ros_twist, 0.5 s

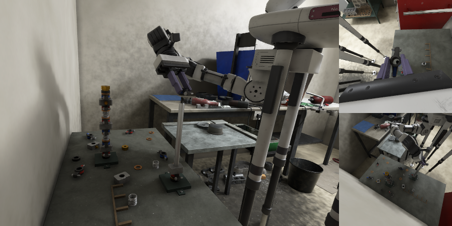R 274 476 1098, -70 6 -71, 8 100 0, 28. Base. Camera -127 906 1167, 70 -67 -25, -67 -74 8

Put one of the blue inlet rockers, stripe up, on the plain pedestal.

twist: {linear: {x: -0.001, y: 0.005, z: -0.045}, angular: {x: 0.00, y: 0.00, z: 0.00}}
gripper: {position: 0.000}
cmd_vel: {linear: {x: 0.000, y: 0.000}, angular: {z: 0.000}}
